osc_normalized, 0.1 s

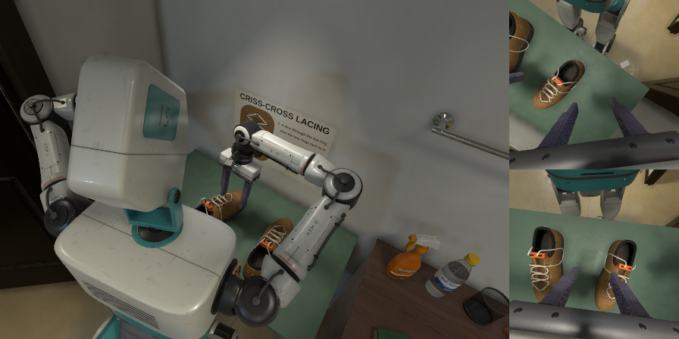R 380 -35 212, -14 7 -99, 24 97 3, 70. L 365 203 261, 1 -2 -100, -53 85 -2, 70. Base. Camera -180 -269 924, 70 21 -68, 37 -92 9

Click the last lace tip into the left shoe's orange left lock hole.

[-0.020, -0.139, 0.042, -0.005, -0.033, 0.047, -0.09, -0.007, -0.002, -0.001, 0.000, 0.000, 0.000, -0.10, 0.000, 0.000, 0.000]
